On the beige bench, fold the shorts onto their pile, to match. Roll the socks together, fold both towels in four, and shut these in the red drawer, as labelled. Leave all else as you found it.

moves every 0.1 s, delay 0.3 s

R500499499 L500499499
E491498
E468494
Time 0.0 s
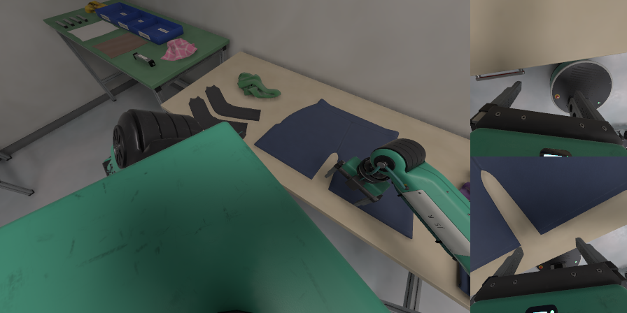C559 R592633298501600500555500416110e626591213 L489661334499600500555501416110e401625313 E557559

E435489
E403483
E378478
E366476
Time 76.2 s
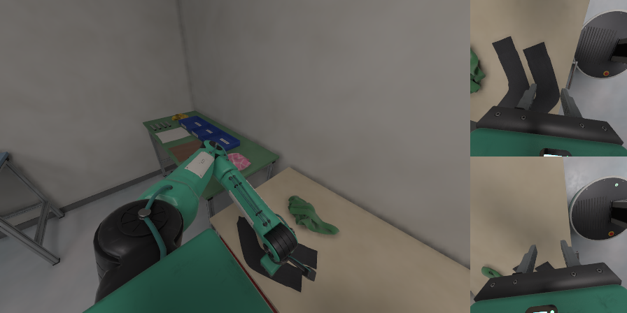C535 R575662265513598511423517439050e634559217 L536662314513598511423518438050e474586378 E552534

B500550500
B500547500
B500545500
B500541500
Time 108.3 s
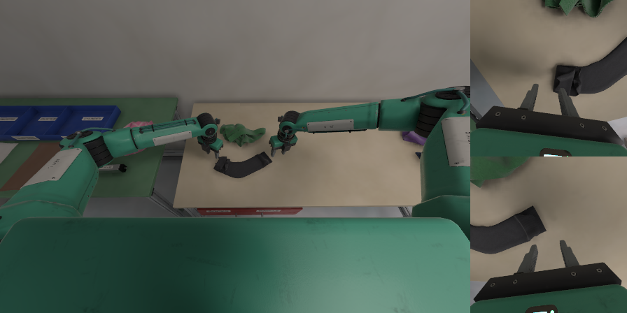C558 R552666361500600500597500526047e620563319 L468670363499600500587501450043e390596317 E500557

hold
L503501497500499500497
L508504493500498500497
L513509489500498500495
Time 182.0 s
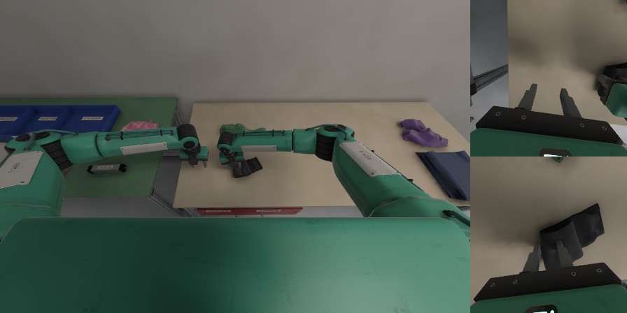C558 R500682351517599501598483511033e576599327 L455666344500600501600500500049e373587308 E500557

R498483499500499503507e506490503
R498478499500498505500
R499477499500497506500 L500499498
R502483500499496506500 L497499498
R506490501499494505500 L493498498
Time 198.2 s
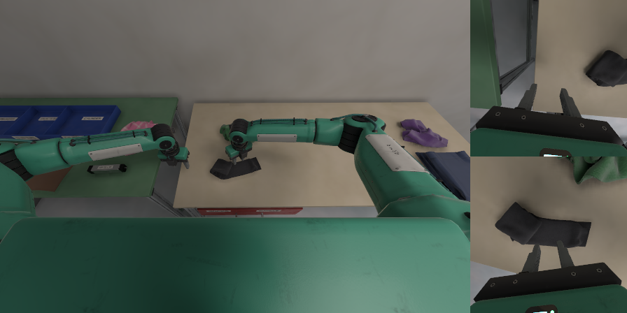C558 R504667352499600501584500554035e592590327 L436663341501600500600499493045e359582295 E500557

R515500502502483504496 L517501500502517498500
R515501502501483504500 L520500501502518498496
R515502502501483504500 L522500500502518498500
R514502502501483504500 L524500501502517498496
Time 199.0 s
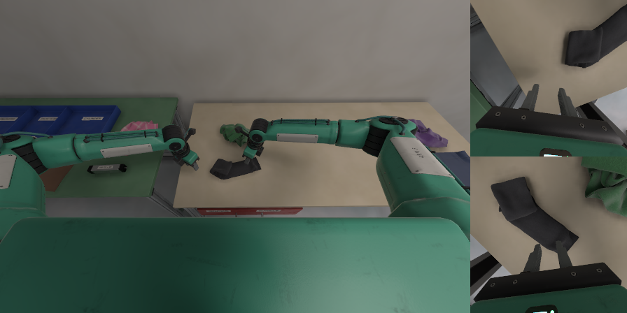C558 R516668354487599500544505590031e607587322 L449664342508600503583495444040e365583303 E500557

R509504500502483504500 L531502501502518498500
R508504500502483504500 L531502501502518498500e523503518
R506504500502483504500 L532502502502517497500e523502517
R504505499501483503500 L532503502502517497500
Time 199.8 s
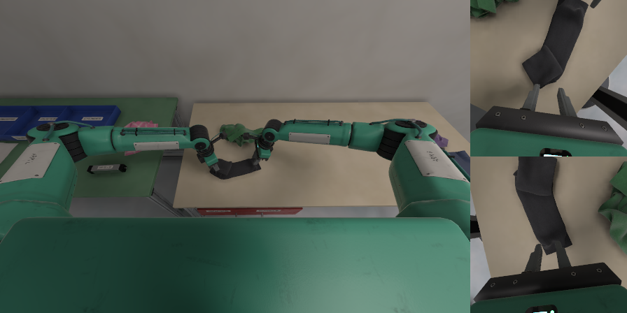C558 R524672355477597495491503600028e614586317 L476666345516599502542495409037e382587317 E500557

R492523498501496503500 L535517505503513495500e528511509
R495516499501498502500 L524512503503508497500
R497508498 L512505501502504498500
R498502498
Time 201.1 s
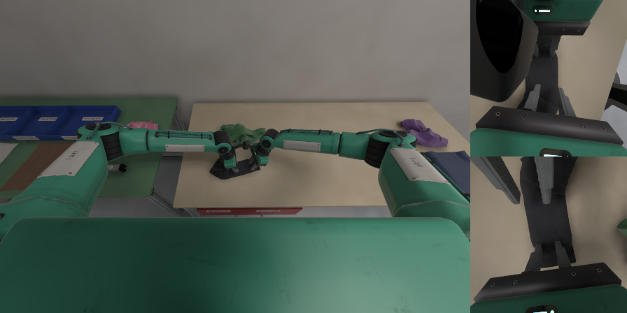C558 R520685354470595492475500597028e610594316 L499676348526597502509500400034e400594323 E500557

hold
hold
R499501499
hold
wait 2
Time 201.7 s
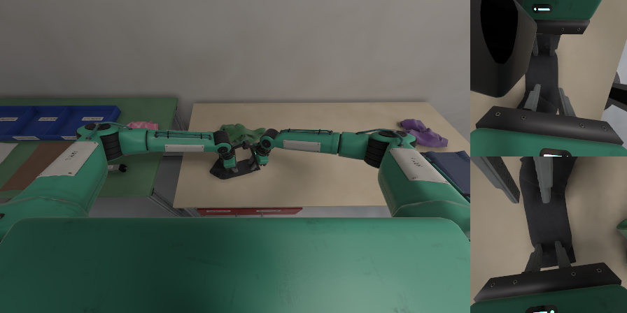C558 R520685355470595492475500597028e610594316 L499676348526597502509500400034e399594323 E500557

R499501499
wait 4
L501505500500501500500
L501511500500502500500
L502517500500502500500
L503520500500503500500
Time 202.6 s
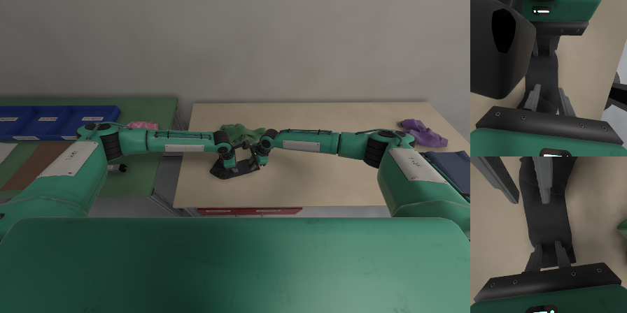C558 R520686355470595492475500597028e609595316 L499676348526597502509500400034e399594323 E500557

R500502498 L502517499
L501512499501502500500
R499501499 L500506499
R499501499
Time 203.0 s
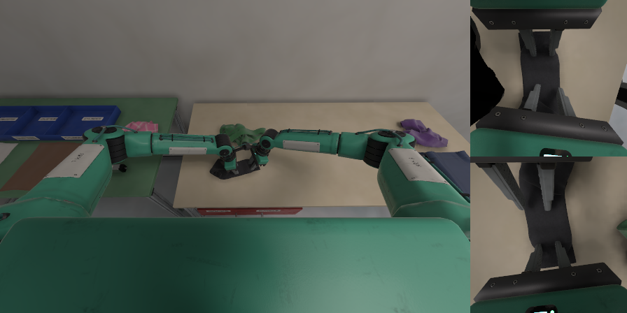C558 R520686355470595492475500597028e610595316 L500683348526597501505500400034e402598323 E500557

hold
L500499500
L499499500
L495499499500502502500
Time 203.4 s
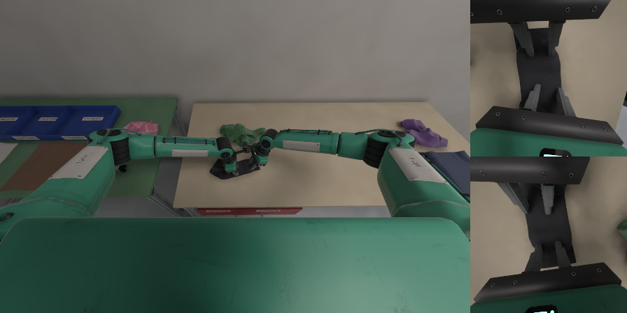C558 R520686355470595492475500597028e609595316 L500686348526597501503500400034e403599322 E500557

L489499498500504504500
L484499498500506505500
L480500498500508507500
L479500498501509508500e498489505
L479499499501509507500e498488505
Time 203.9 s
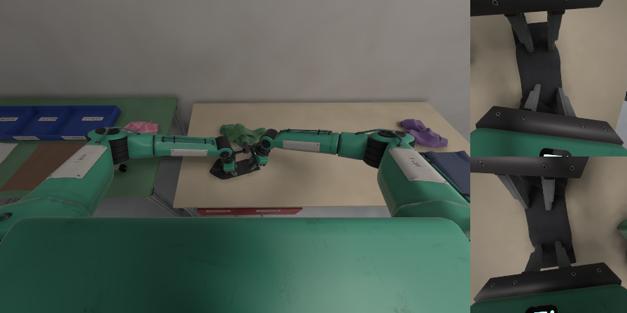C558 R520686355470595492475500597028e609595316 L498686348523597501500501400034e403598323 E500557

L480499499500510506500
L480499500500510506500
L480500502501510505500
L481499505501511503500
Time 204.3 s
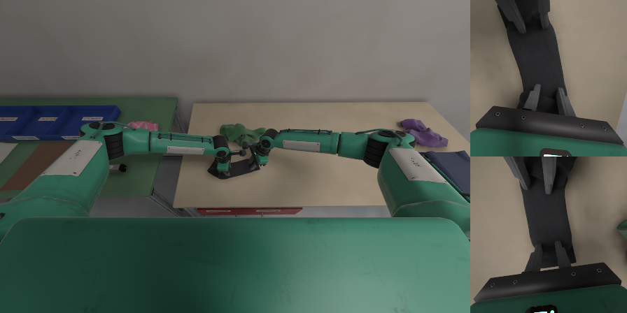C558 R520685355470595492475500597028e609595316 L488686348511599499485501401034e401594324 E500557

L482499507501511503500
L482500508501511503500
L482500509501511503500
L482499509501510502500
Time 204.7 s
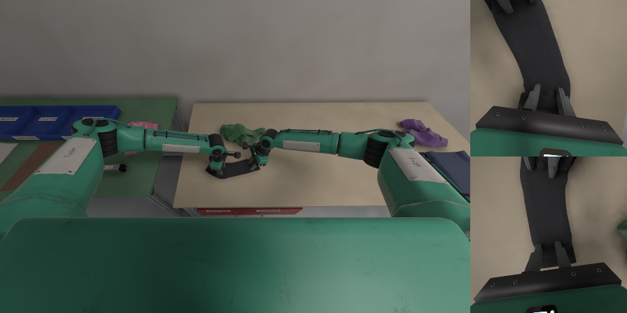C558 R520685355470595492475500597027e609595316 L479686349505600498469500405034e398590324 E500557

L482499509501507502500
L483500508501504501500
L483500508
L484499508500501500500
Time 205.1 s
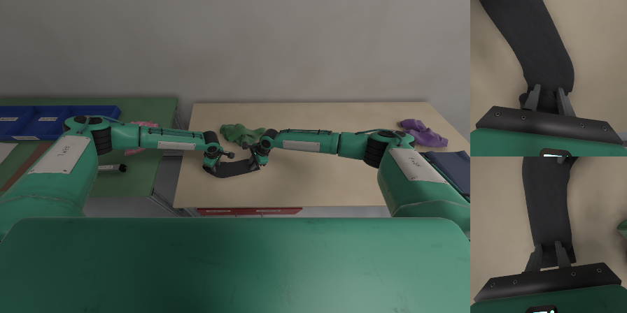C558 R520685355470595492475500597027e609595316 L471686354501600499455500411034e395588324 E500557

L487499507e496495500
L492499504
L496499502
hold
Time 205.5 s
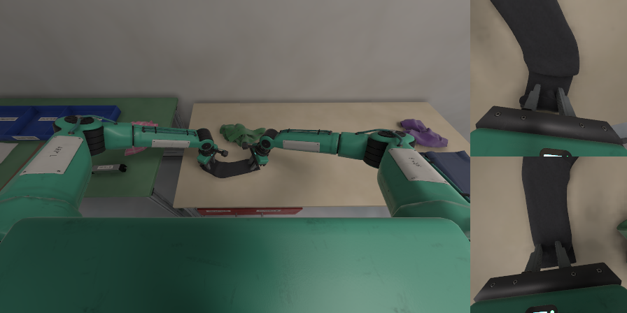C558 R520685355470595492475500597028e610595316 L464686357500600500452500412034e392586323 E500557

hold
hold
R501494498500499500500 L505497496500501500500
R503485497 L510492493
R505474497500502499500 L509479494501498500500
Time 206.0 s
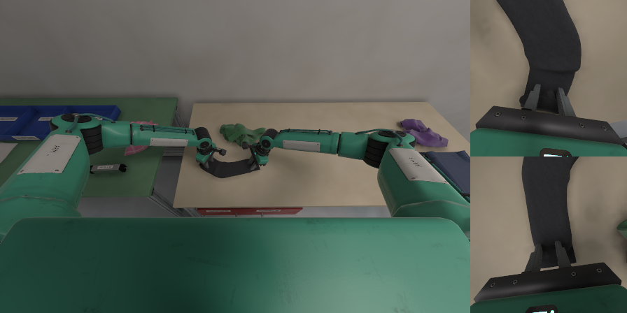C558 R520685355470595492475500597028e610595316 L463686358500600500452500412034e391585323 E500557

R507468497499505497500 L506468495501496501500
R508473497499507496500 L503469496500494500500
R508481497499509496503 L501476498499492500503
R508488497499512496500 L500486499499487500500
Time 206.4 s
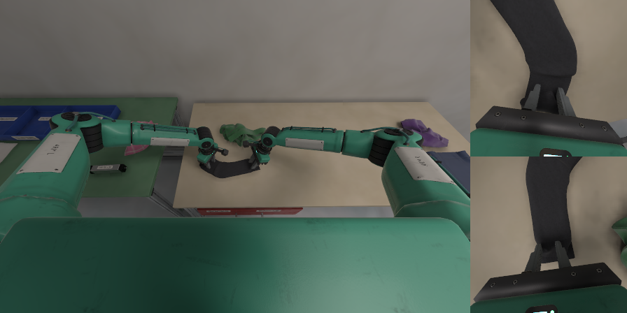C558 R521679354471595492475500597028e612591316 L466682356500600500453500412034e391583323 E500557

R509492497498515496500e504492500 L500493500500483500500
R509495495498516496500 L500497499500481500500
R509495495499516496500 L499497499500482500500
R509496494499516496500 L499498499500482500500e501499501
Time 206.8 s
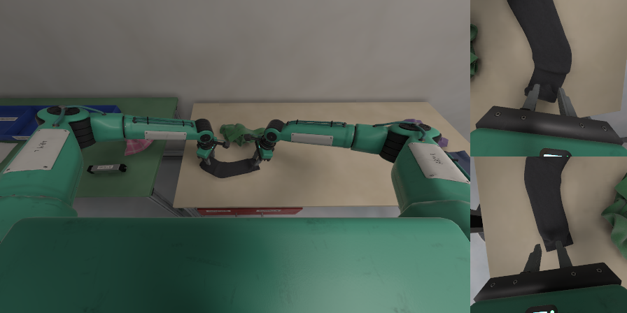C558 R525670353476597495489503599031e616586316 L467671356500600500465500406037e389579323 E500557

R509496495499516497504 L499498499500481500504
R509496494498516497500 L499498499500481500500
R509496493498516496500 L497498499500482501500
R509497493499516496500 L497498499500482500500
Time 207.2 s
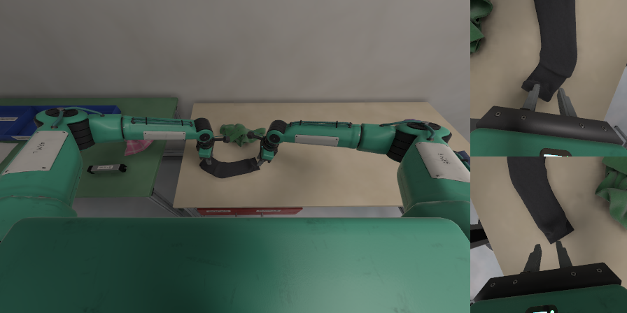C558 R529668351481598498515505599031e619584314 L467670356500600500493500400037e388579323 E500557

R510497492499516496504 L497498499500481500503
R510497491499516496500 L496498499500481500500
R510498492498516496500 L496498499500482500500
R510498491498516497500e503498498 L495499499500482500500
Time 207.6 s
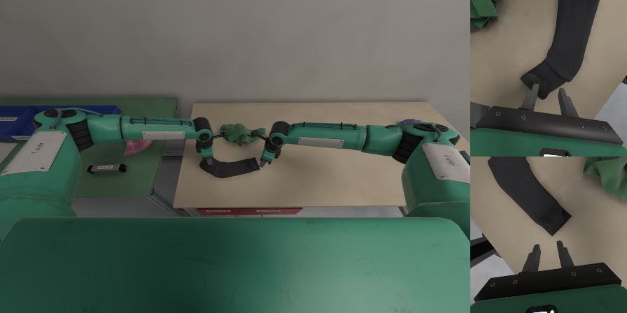C558 R533667349485599500539505592035e622584312 L466670356500600500522500402041e387580322 E500557

R510498490499516496503 L494499499500481500503
R510498490499516496500 L494499499500481500500
R511499489499516496500 L493499499500482500500
R511499489499515497500 L492499499500482500500
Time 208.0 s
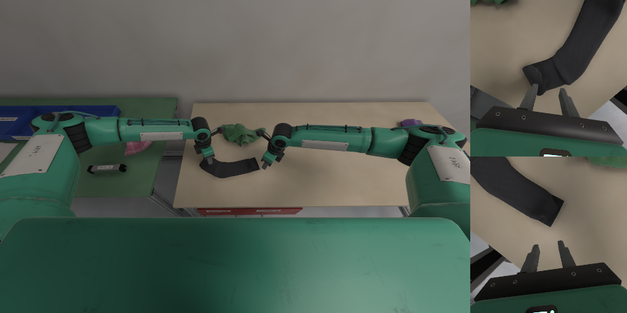C558 R537666346491600501561505579039e624584311 L464669356500600500549500413044e385582320 E500557

R510499488498515497500 L492499499500482500500e495499497
R508499491499512497500 L494499499500486500500
R506499494499508498503 L495499500500491500503
R503499496499505499500 L497499499500495500500
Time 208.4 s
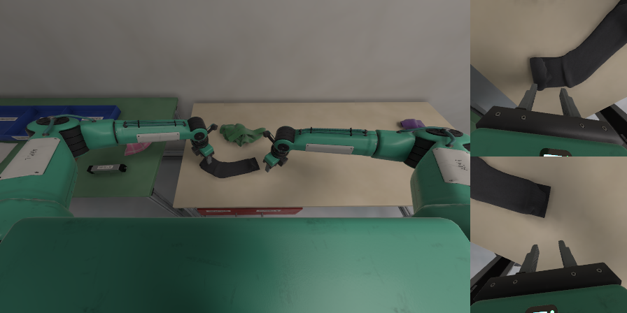C558 R542666341497600501578502562042e627584308 L461669356500600500572500430047e382583318 E500557

L499499499
hold
hold
hold
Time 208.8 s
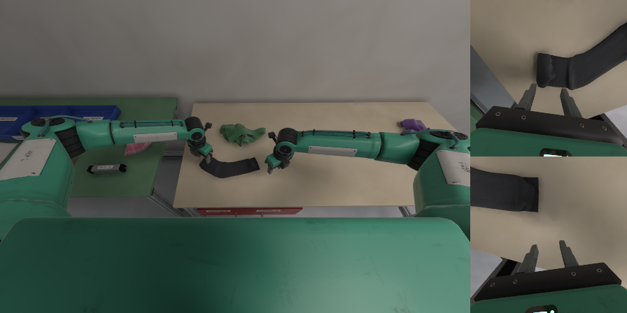C558 R545666339500600500586501550045e628584307 L459669356500600500582500442050e380583317 E500557

hold
L499500499498497500500
L499500499494493499497
L499501500491490498500
L498502500490487498497
L498502499489486497500
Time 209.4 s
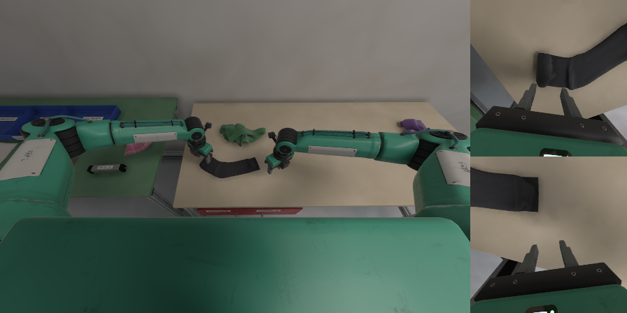C558 R545666339500600499586501550045e628584307 L458669356500600499583499444050e381583317 E500557

L498501499489486497500
L498501500488487497500
L499501500488487497500
L499501500489486498500
